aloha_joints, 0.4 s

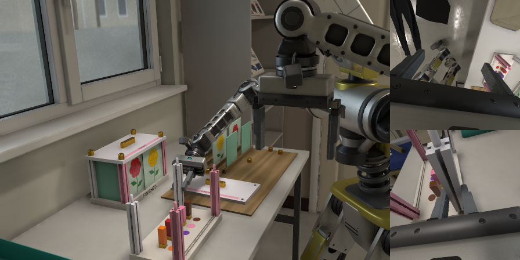R joints 60 78 -95 95 -2 28 -115, 465 -292 100, 56 71 -42, 79 -61 0, 24. L joints 134 59 -102 99 -63 112 -92, 378 301 413, 0 0 -100, 71 -71 0, 110. Torso joints 399. Base. Camera 686 859 626, -23 -93 -28, -97 25 -4
[2.338, 1.032, -1.780, 1.734, -1.099, 1.953, -1.602, 1.00, 1.039, 1.359, -1.650, 1.666, -0.030, 0.491, -2.003, 0.21, 0.399, 0.000, 0.000, 0.000]

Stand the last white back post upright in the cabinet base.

[2.334, 1.023, -1.781, 1.723, -1.100, 1.952, -1.605, 1.00, 1.012, 1.320, -1.660, 1.625, -0.042, 0.476, -2.013, 0.00, 0.398, 0.000, 0.000, 0.000]
